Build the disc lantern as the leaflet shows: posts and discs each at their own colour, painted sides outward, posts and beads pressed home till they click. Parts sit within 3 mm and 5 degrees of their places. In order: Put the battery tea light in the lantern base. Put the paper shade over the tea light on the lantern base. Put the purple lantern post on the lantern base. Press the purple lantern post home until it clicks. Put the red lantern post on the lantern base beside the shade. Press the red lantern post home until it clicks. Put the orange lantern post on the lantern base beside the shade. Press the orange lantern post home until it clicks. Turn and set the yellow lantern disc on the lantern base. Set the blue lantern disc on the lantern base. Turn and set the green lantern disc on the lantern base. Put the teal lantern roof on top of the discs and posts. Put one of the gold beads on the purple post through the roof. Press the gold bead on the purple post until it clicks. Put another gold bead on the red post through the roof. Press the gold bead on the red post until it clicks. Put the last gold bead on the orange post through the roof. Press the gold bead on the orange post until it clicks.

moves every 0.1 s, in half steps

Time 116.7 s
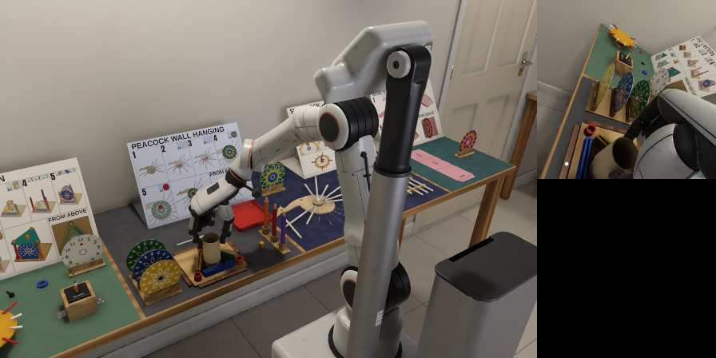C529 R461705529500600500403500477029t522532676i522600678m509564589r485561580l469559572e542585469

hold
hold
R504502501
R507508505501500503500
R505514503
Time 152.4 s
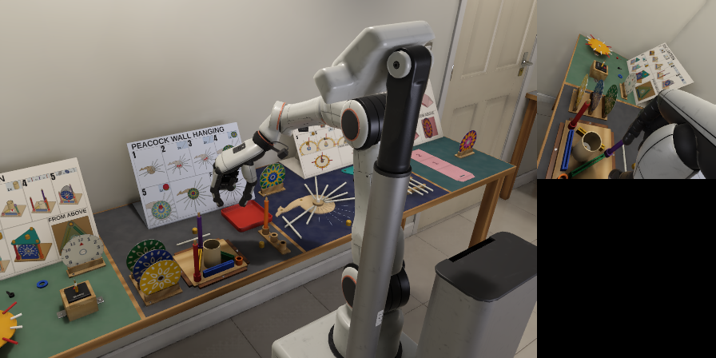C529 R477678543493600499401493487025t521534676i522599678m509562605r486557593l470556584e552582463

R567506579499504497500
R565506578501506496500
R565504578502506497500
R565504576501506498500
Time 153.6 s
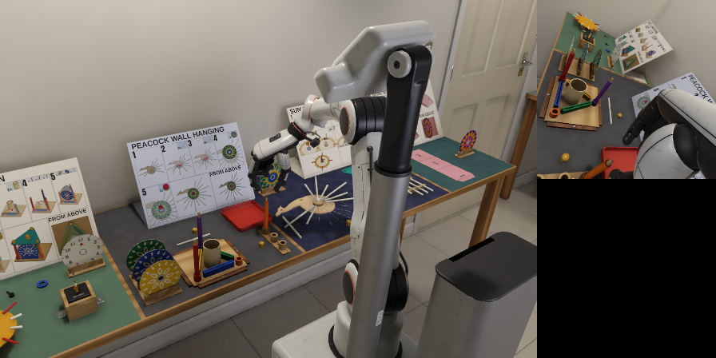C529 R502683572495600500400495494025t521534676i522599678m509562605r486557593l470556584e554589483

R498520496
R495538494
R495548494
R498548496
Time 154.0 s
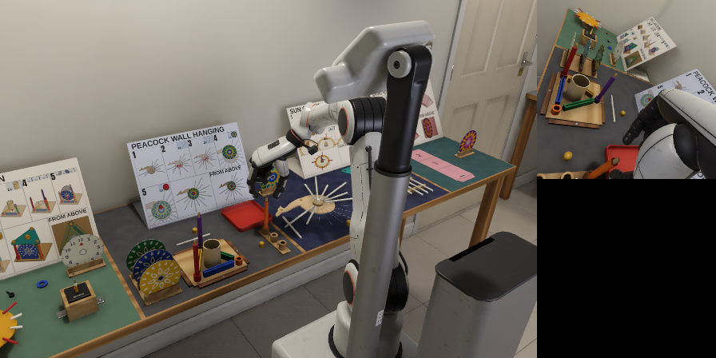C529 R501690572495600499400495494025t521534676i522599678m509562605r486557593l470556584e553590485

R498542499
R498534499
R499520497
hold
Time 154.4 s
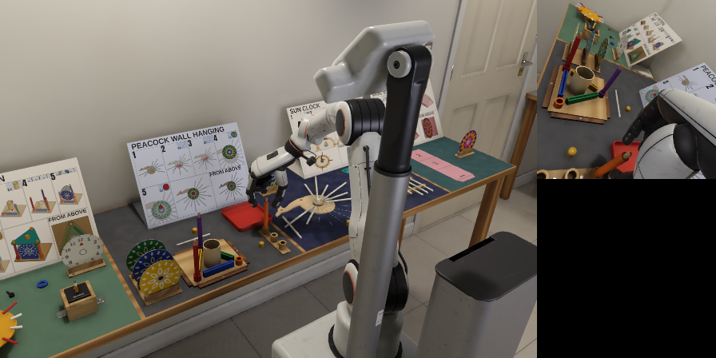C529 R500698572495600499400495494025t521534676i522599678m509562605r486557593l470556584e553592487

hold
hold
Rt500501500
Rt500504500i499497500
hold
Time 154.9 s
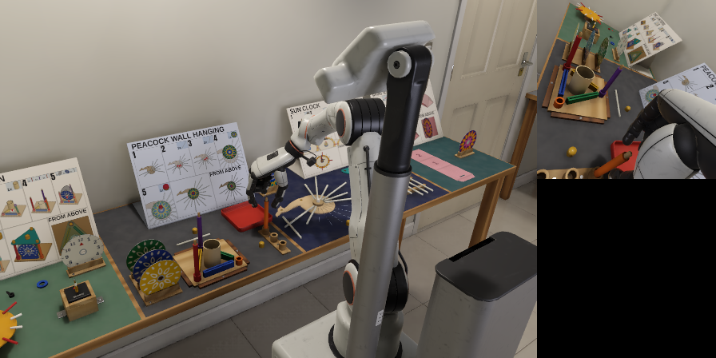C529 R500698572495600500400495494023t521536676i521598678m509562605r486557593l470556584e553592487

Ri500497500
Rt500503500i500496500
hold
Rt500503500i500496500
Ri500496500
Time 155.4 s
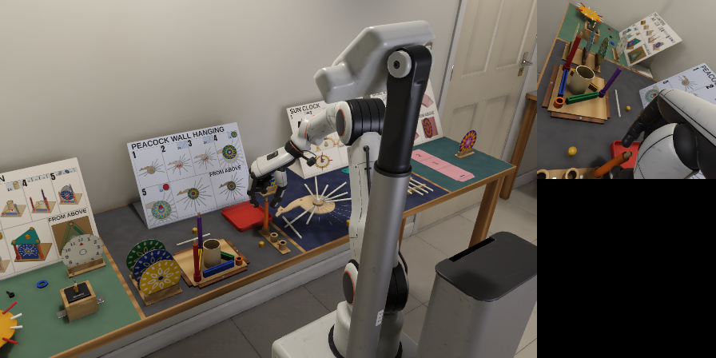C529 R500698572495600500400495494017t521540676i521594678m509562605r486557593l470556584e553592487

Rt500502500i500496500
Rt500503500i500496500
Ri500496500
Rt500503500i500496500
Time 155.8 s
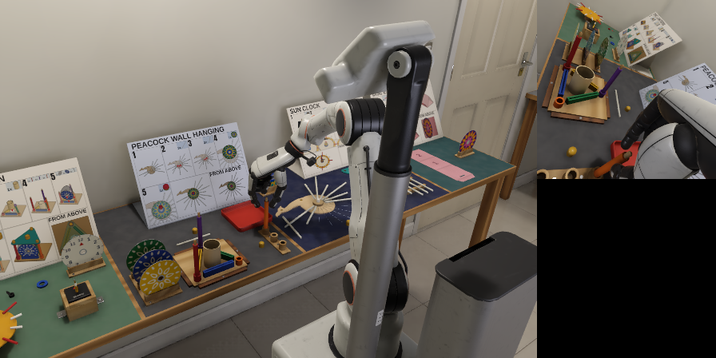C529 R500698572495600500400495494012t521543676i522590678m509562605r486557593l470556584e553592487

Rt500503500i500496500
Ri501495500
Rt500503500i501495500
Rt500503500i501495500
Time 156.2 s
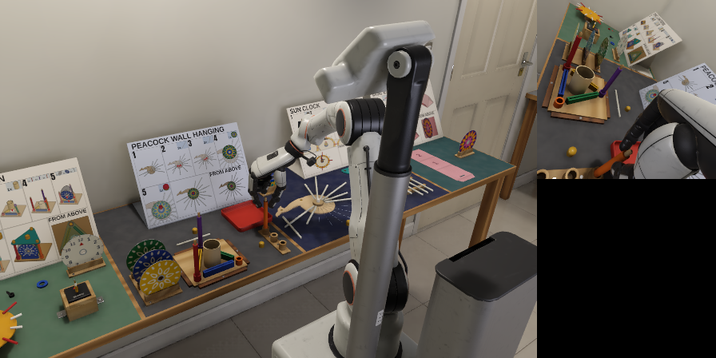C529 R500698572495600500400495494006t522546676i523584678m509562605r486557593l470556584e553592487

Ri500495500
Rt500503500i500495500
Rt500500501i500497500
Rt500504499i501496498m500500499r500500499l500500499
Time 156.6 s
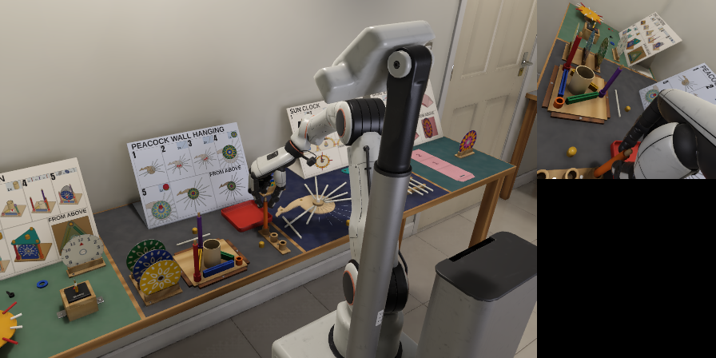C529 R500698572495600500400495494002t522547677i523580679m509562605r486557593l470556584e553592487

Rt501510497i502491496m500500496r500500496l501500496
Rt501515495i502487495m500500495
Rm500500495r500500496l501501496
Ri502487496m500500495r500500496l501501496
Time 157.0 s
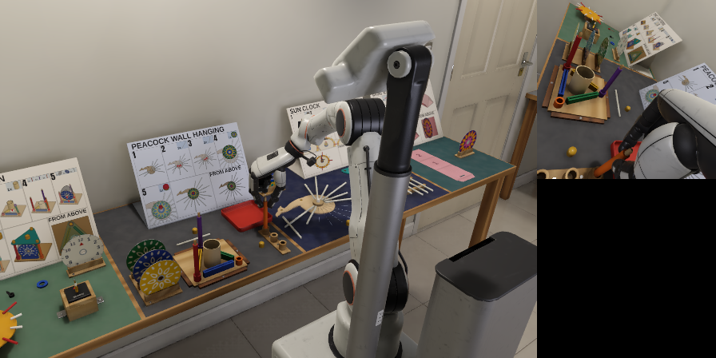C529 R500698572495600500400495494000t522550676i523579678m509562600r486557589l470556580e553592487

Rm500500496r500500496
Rm500500496r499501496l500501497
Rm500500496r499501496l500501497
hold
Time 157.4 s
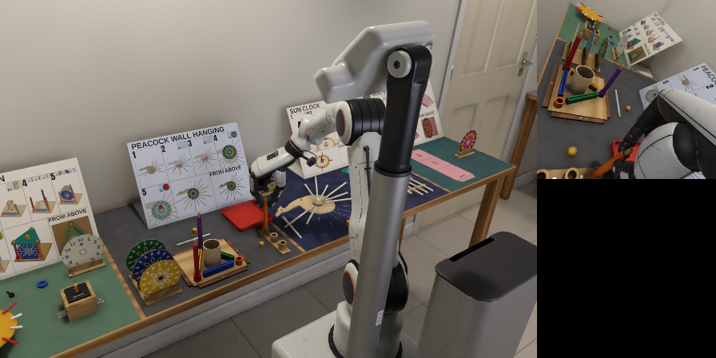C529 R500698572495600500400495494000t522549676i523579678m509562595r486558584l470557576e553592487

Rm500500496r500501496l500501497
Rm500500496
R499498497
Rm500501497r500502498l500501499
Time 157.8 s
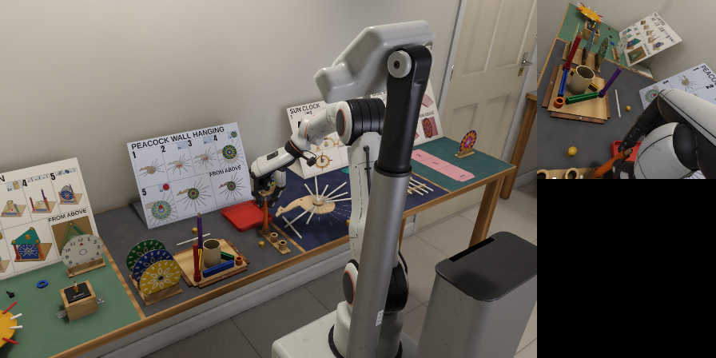C529 R500698572495600500400495494000t522549676i523579678m509563591r486559581l469559573e553592487

hold
hold
R502472497
R501444496
